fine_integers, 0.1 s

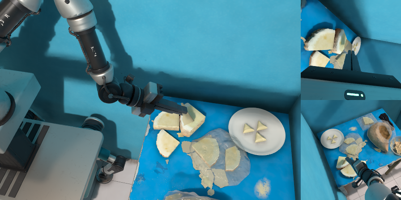R 595 183 118, 82 22 -53, 51 14 85, 2. Camera 636 -377 939, -16 57 -80, 98 21 -4
59534,18317,11809,14113,18479,10190,162

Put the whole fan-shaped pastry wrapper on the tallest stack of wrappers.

64235,21994,11179,13712,19434,10334,25
